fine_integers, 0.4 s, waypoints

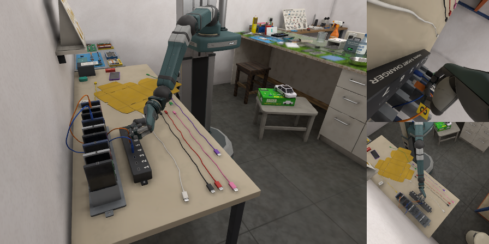R 584 -653 94, 5 -97 -24, 100 6 -5, 0, tips 17 40 107, 19 53 109, 7 45 63. Base. Camera 1285 -774 556, -77 38 -51, 44 90 0
58389,-65252,9396,13180,14553,-10815,0,1748,3959,10741,1892,5319,10943,674,4477,6278,0,0,0

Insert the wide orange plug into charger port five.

58557,-65252,8742,13144,14561,-10773,0,2257,6794,8307,2581,2507,8235,668,4480,6357,2,0,-1
